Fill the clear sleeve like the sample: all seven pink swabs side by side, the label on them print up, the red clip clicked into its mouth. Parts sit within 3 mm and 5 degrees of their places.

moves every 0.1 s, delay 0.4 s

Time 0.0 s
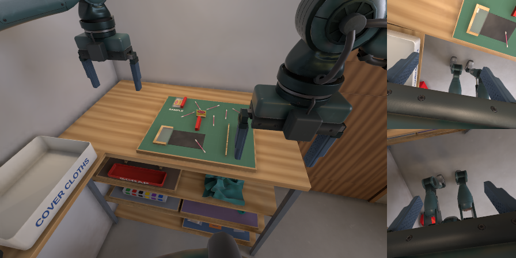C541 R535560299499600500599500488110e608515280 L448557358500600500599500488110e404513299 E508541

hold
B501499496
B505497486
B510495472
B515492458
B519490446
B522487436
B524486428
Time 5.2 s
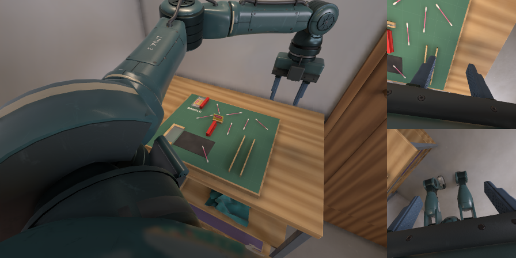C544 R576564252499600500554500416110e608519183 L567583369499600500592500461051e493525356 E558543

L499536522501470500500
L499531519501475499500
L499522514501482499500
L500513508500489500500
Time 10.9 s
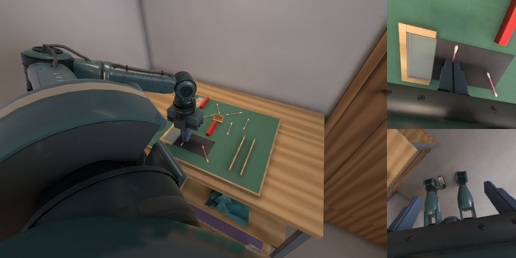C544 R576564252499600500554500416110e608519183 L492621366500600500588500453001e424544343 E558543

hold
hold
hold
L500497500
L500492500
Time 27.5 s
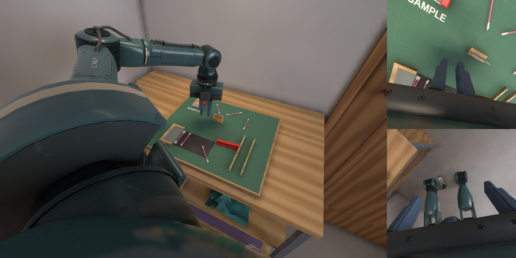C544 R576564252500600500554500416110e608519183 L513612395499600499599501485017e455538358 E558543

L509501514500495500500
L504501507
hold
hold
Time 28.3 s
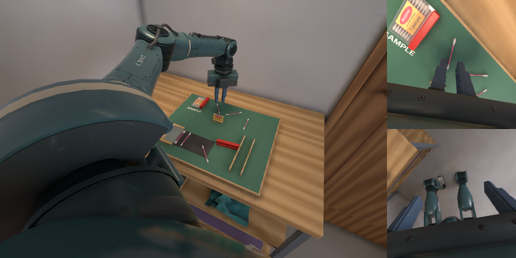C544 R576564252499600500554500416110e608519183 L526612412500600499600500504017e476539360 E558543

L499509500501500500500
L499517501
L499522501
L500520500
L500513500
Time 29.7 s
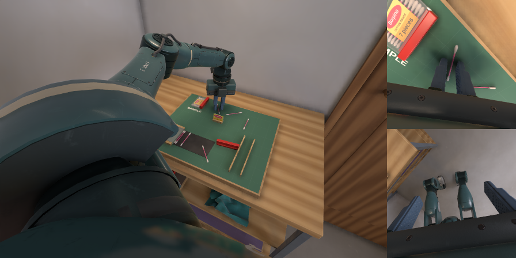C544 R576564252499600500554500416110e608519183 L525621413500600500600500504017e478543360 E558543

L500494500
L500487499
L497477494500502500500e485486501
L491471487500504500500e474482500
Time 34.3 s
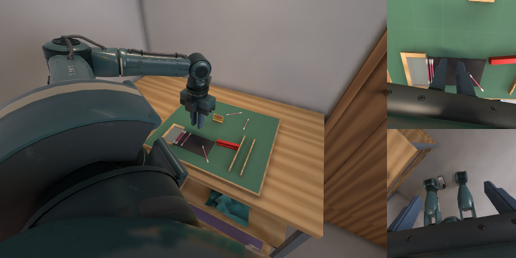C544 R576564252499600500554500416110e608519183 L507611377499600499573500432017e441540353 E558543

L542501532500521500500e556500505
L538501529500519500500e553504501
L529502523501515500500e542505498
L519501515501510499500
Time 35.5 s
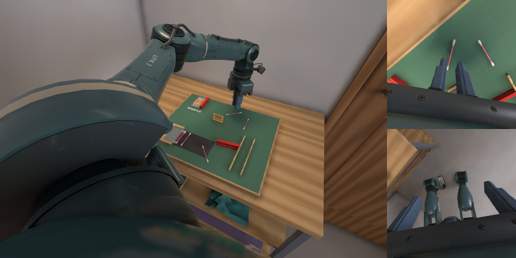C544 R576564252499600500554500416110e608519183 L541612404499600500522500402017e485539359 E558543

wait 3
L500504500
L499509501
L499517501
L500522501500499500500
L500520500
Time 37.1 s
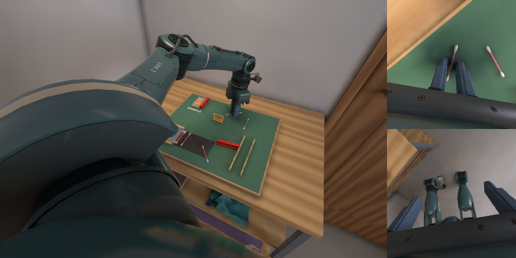C544 R576564252499600500554500416110e608519183 L541622404499600500523500403017e486543359 E558543

hold
hold
hold
L500497500
L500493500
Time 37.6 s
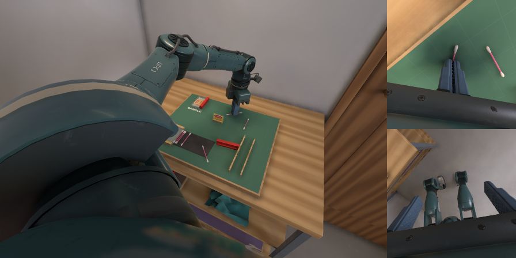C544 R576564252499600500554500416110e608519183 L541622404499600500523500403001e486543359 E558543

L498484499
L495475496500498500500
L486473489500492500500e473482503
L473481478500485500500e455483502
L463492469500481500500e446488500
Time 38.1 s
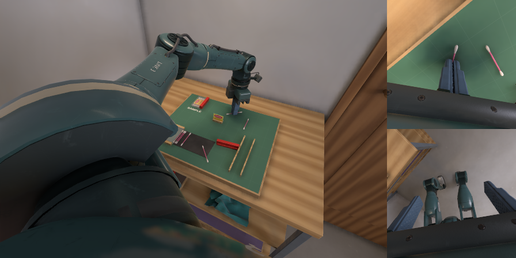C544 R576564252499600500554500416110e608519183 L541620404499600500523500403001e486543359 E558543

L460498465500479500500
L460499465500479500500
L459500465500478500500
L459501466499478500500
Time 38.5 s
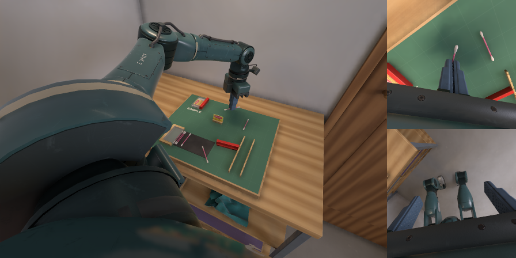C544 R576565252499600500554501416110e608519183 L535612399499600500533500406001e475537360 E558543

L460500466499478500500
L460501465499478500500
L460501465500478500500
L465507470500482501500
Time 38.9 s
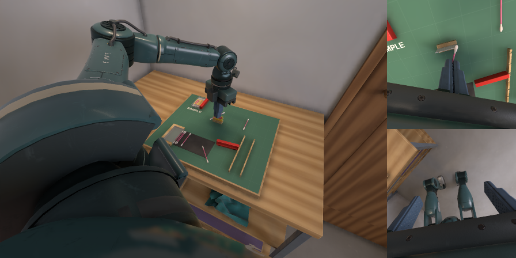C544 R576564252499600500554501416110e608519183 L517611383500600501563501422001e446538355 E558543

L475517479499487501500e477511483
L486522488499492500500
L495519496
L499511498
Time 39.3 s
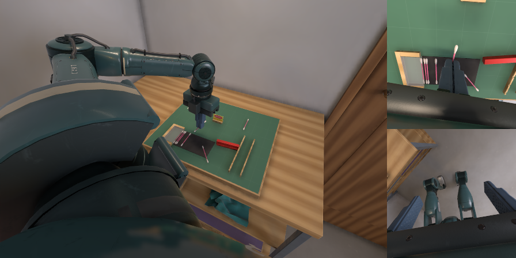C544 R576564252499600500554501416110e608519183 L500611369500600501584500445001e428543346 E558543

L500505500
hold
hold
hold
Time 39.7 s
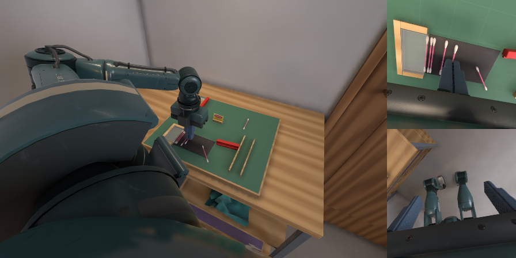C544 R576564252499600500554501416110e608519183 L495618364500600500589500453001e425545344 E558543

hold
hold
L501500500
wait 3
L499503500
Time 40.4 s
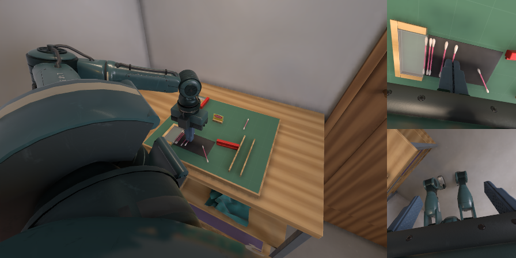C544 R576564252499600500554500416110e608519183 L495619364500600500588500453001e426545344 E558543

L498507500
L495506502
L493503504499500500500
L492501504
L493500503
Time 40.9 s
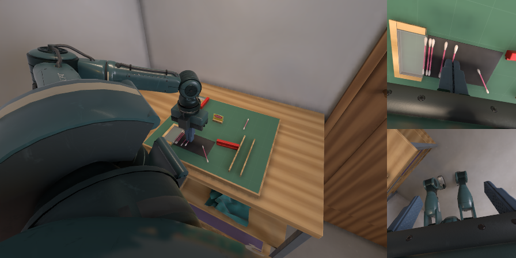C544 R576564252499600500554500416110e608519183 L495620364500600500588500453001e426545344 E558543

L495500502
hold
hold
hold
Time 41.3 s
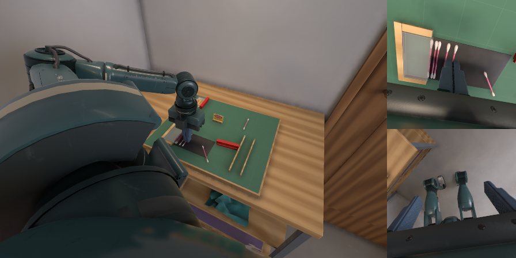C544 R576564252499600500554500416110e608519183 L492621365500600499588500453001e424545343 E558543

L501500500500500500516
hold
L500500500
hold
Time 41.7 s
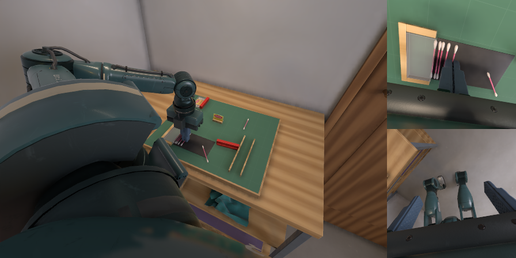C544 R576564252499600500554500416110e608519183 L491621366500600499588500453001e424545342 E558543

L500497500
L500491500
L504483501
L511474504
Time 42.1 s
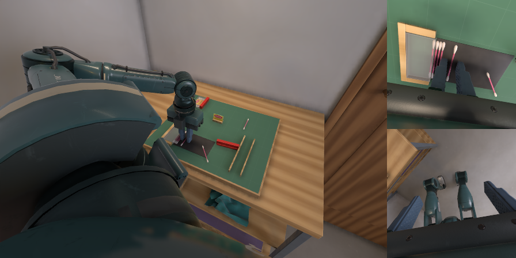C544 R576564252499600500554500416110e608519183 L492621366500600499588500453017e424545343 E558543

L524476509
L540486514
L551496518
L554500519
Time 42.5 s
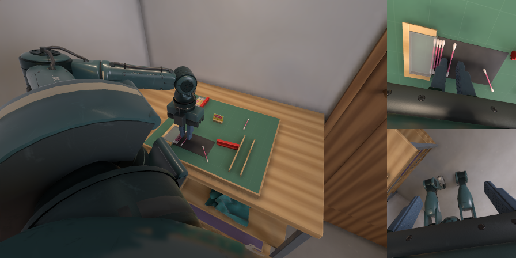C544 R576564252499600500554500416110e608519183 L493615366500600499588500453017e424545343 E558543

L554501519e556484522
L554501518e558485518
L554500519e558488513
L553502519
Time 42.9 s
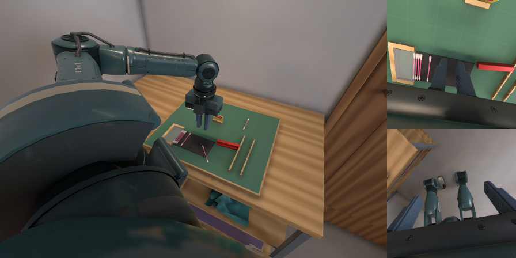C544 R576564252499600500554500416110e608519183 L509611372500600499588500453017e436541351 E558543

L551501518
L545501516
L535500512
L523500508
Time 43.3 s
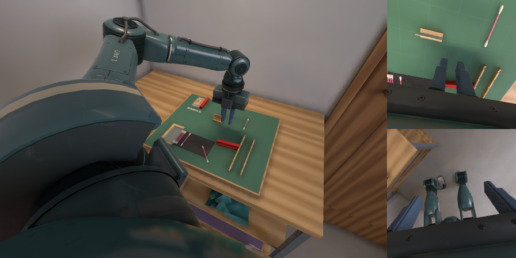C544 R576564252500600500554500416110e608519183 L532612380499600499588500453017e460535359 E558543

L512501505
L505500502
L501500501
hold
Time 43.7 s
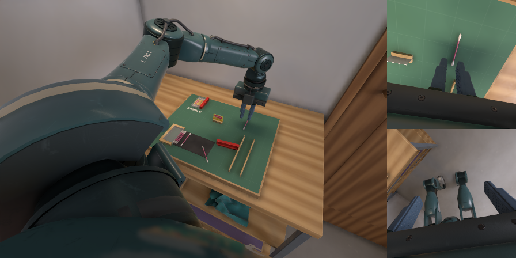C544 R576564252499600500554500416110e608519183 L549612386499600499588500453017e483536359 E558543

hold
hold
hold
L499500500
hold
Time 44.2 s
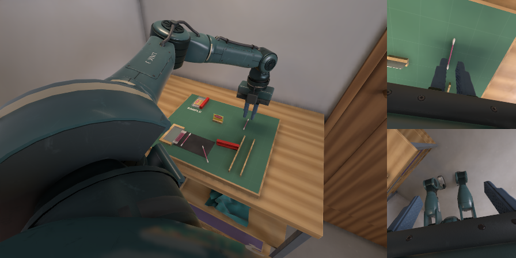C544 R576564252499600500554500416110e608519183 L551612387500600499588500453017e485537359 E558543

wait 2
L500504501
L500510501
L500518501e505504499
L500522501
L500519501501499500500
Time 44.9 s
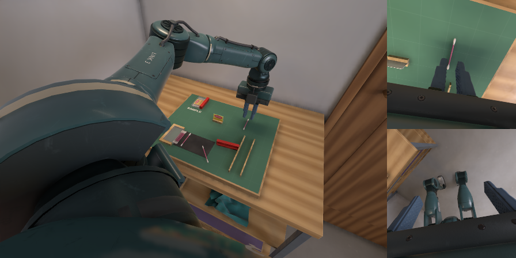C544 R576564252499600500554501416110e608519183 L551612387500600499588500453017e484537359 E558543

L500513501
L500506500500500500500
L500502500
hold
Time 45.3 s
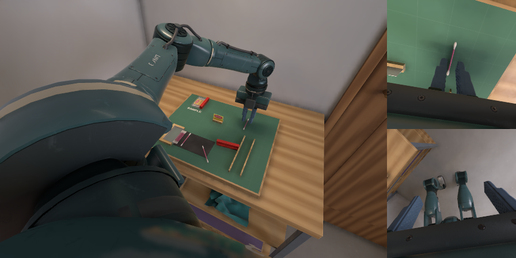C544 R576564252499600500554500416110e608519183 L551618387500600500588500453017e486539359 E558543

hold
L500500500500500500483
hold
hold
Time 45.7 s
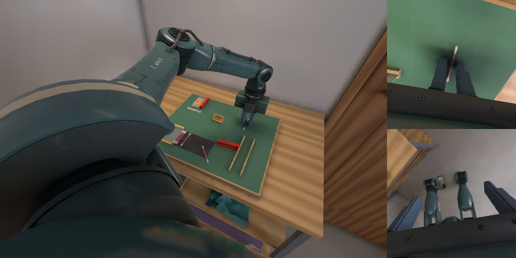C544 R576564252499600500554501416110e608519183 L550622388500600500589500454017e487540359 E558543

hold
L500499500
L500495500
L499489500
L496480499
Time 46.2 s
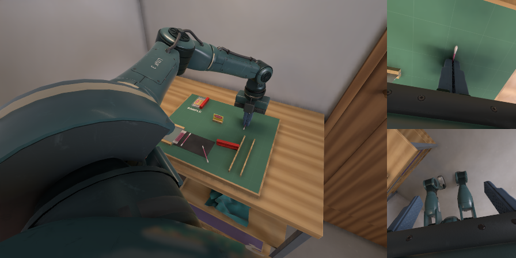C544 R576564252499600500554500416110e608519183 L550622388500600500589500454001e487540359 E558543

L491473496
L476477490
L462486484
L452495481e446494499
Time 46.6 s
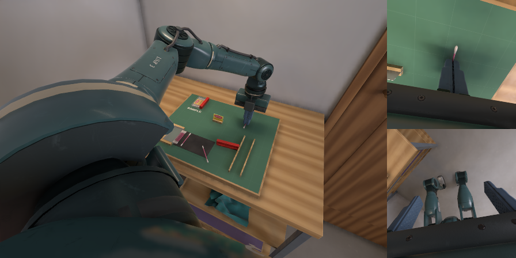C544 R576564252499600500554500416110e608519183 L550619388500600500589500454001e486539359 E558543

L451499480
L452500479
L451500480500500501500
L451500480
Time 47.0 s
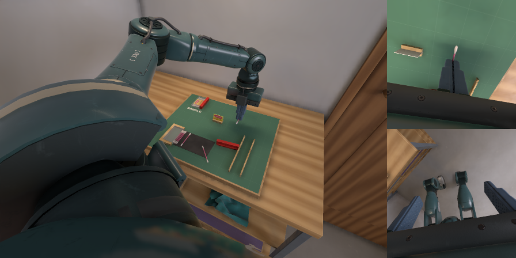C544 R576564252499600500554501416110e608519183 L539611383500600500589500454001e473536360 E558543

L451500480
L452501480
L454503481
L464512485
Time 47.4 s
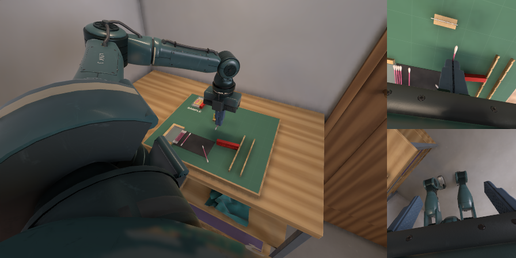C544 R576564252499600500554501416110e608519183 L519611374500600500589500454001e451537357 E558543

L477521490
L490521495
L496515499
L499508500
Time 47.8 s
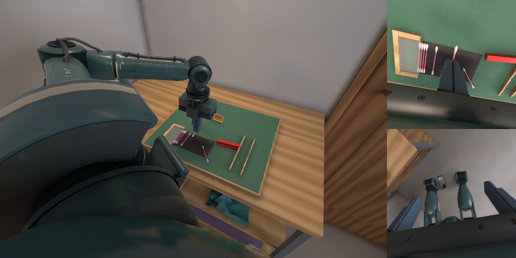C544 R576564252499600500554501416110e608519183 L498612365500600500589500454001e427544345 E558543

L500503500
hold
hold
hold
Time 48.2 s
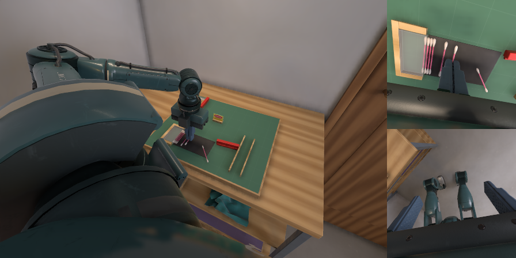C544 R576564252499600500554501416110e608519183 L495619364499600500589500454001e426544344 E558543

hold
hold
L501500500
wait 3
L499504500
L497507500
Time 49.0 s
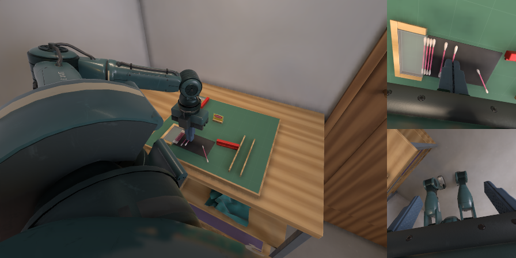C544 R576564252499600500554500416110e608519183 L496619364499600500589501454001e426544345 E558543

L494506502
L492503503
L492501504e493505494
L493500504499501500500
hold
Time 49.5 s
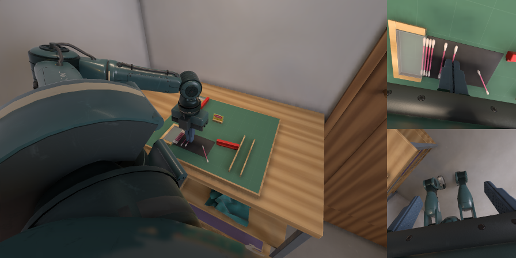C544 R576564252499600500554500416110e608519183 L495621364499600500589501454001e426544344 E558543

L498500500500500500500
hold
hold
L501500500500500500516
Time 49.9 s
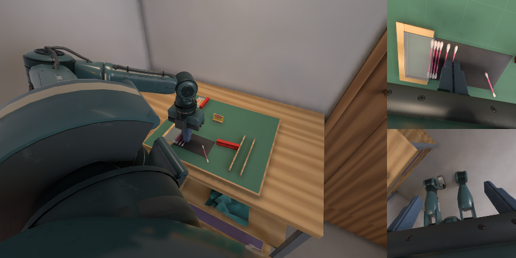C544 R576564252499600500554500416110e608519183 L492621366499600499588500453001e424546343 E558543

hold
hold
hold
L499499500
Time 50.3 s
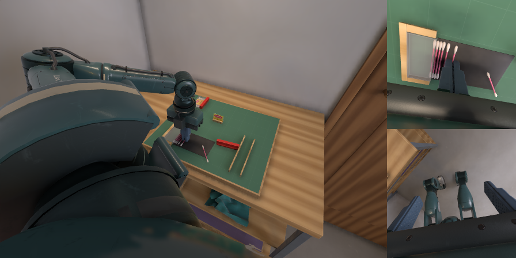C544 R576564252499600500554500416110e608519183 L491621366500600499589500453001e424546342 E558543

L499494500
L501488499500499500500
L506478494500493500500
L513474488500485500500
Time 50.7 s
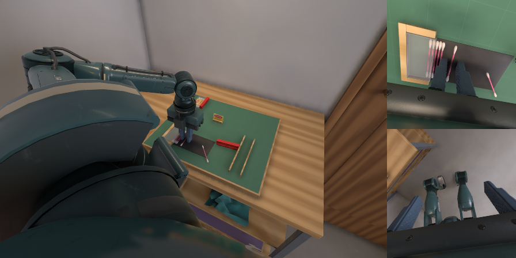C544 R576564252499600500554500416110e608519183 L492621366500600499589500453017e424546343 E558543

L521481479500475500500
L528493473500467500500
L528500471500465500500
L526501474500468500500
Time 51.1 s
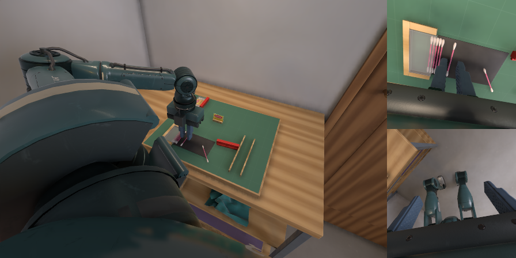C544 R576564252499600500554500416110e608519183 L493615364500600499591500459017e424546342 E558543

L519501481500477500500
L512501488499485500500
L505501494
L501500498500497499500
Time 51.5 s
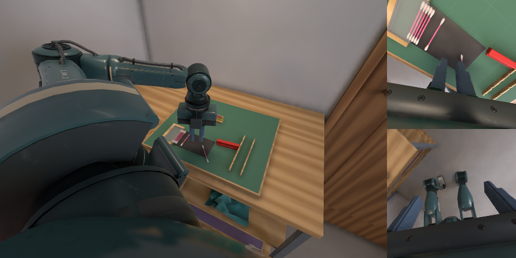C544 R576564252499600500554500416110e608519183 L504611354499600500600501502017e432543348 E558543

hold
hold
L500504500
L501509500
